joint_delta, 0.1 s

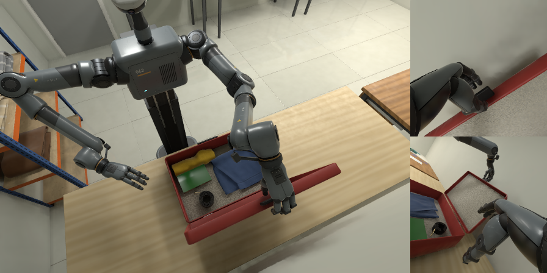R joints -17 108 -24 133 67 21 6, 456 -256 322, 37 37 -85, 61 60 52, 96, tips 17 -13 121, 29 106 123, 6 107 124, -18 107 121. L joints 73 31 -37 62 38 -73 34, 805 149 523, 15 0 -99, -99 2 -15, 42, tips 17 -18 124, 26 -76 125, 6 -76 124, -15 -75 121. Torso joints 849. Base. Camera 883 -83 1172, -50 19 -85, 41 91 -4

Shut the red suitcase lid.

Rt499499500i500500500m500500500r500500500 L498500503503506492500495t500498500i500502500m500501500r500505500 B500500500
